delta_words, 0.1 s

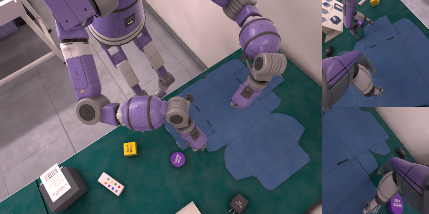R 40 808 182, -19 98 3, 76 16 -62, 65, tips 15 -8 124, 15 100 125, 6 44 75, -10 40 66. L 237 775 339, 21 95 24, 64 -32 70, 22, tips 15 -21 124, 15 -72 125, 6 -44 74, -10 -40 66. Base. Camera 830, -10 92 38, 99 10 0

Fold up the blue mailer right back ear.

R left 1 down 1 tipaway 0 open 1t500500500i500501500m500500500r500500501 L down 25 tipaway 0 close 1t499500500m500500500r499500500 B500500500
